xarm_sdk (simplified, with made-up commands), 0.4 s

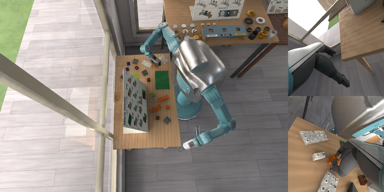R 242 -320 18, 0 0 -100, -53 85 0, 3, tips 18 34 106, 19 60 107, 6 44 74. L 400 439 32, 0 0 -100, -100 0 0, 96, tips 15 12 123, 21 -106 124, 4 -106 125. Base. Camera 707 396 1332, -15 -34 -93, -89 46 -2
right.set_servo_cartesian([241.7, -319.9, 18.3, -179.7, 0.1, -147.7])
right.set_gripper_position(27)
right.move_thumb(17.7, 33.8, 106.0)
right.move_index(18.6, 60.2, 107.0)
right.move_middle(6.3, 43.5, 74.2)
left.set_servo_cartesian([399.7, 439.3, 31.7, 179.9, 0.0, -90.0])
left.set_gripper_position(850)
left.move_thumb(15.2, 12.0, 123.1)
left.move_index(21.2, -105.6, 124.2)
left.move_middle(4.1, -106.2, 125.3)
base.move(0.0, 0.0, 0.0)

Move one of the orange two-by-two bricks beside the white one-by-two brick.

right.set_servo_cartesian([242.1, -320.5, 21.9, -179.7, 0.1, -147.8])
right.set_gripper_position(41)
right.move_thumb(17.7, 33.6, 106.3)
right.move_index(17.5, 61.1, 108.6)
right.move_middle(6.5, 43.7, 73.4)
left.set_servo_cartesian([399.7, 439.2, 31.6, 180.0, 0.0, -90.0])
